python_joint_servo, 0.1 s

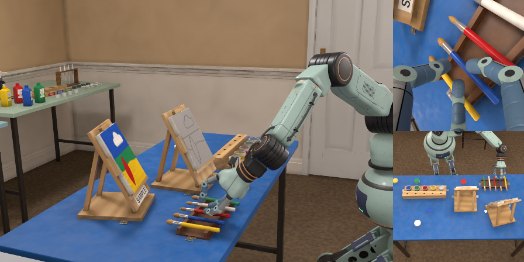R joints -48 46 75 -70 50 -72, 552 407 68, 69 -18 -70, -68 17 -71, 24, tips 0 -20 147, 17 10 146, -17 10 146. Torso joints 177. Base. Camera 427 1634 608, 12 -96 -25, -99 -12 -1
arm.servo_j([-0.836, 0.809, 1.317, -1.222, 0.877, -1.253])
arm.gripper.move(0.024)
arm.move_thumb(0.000, -0.020, 0.147)
arm.move_index(0.017, 0.010, 0.146)
arm.move_middle(-0.017, 0.010, 0.146)
torso.move(0.177)
base.move(0.000, 0.000, 0.000)

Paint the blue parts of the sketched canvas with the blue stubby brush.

arm.servo_j([-0.823, 0.847, 1.274, -1.222, 0.867, -1.264])
arm.move_thumb(0.000, -0.020, 0.146)
arm.move_index(0.017, 0.010, 0.147)
arm.move_middle(-0.017, 0.010, 0.147)
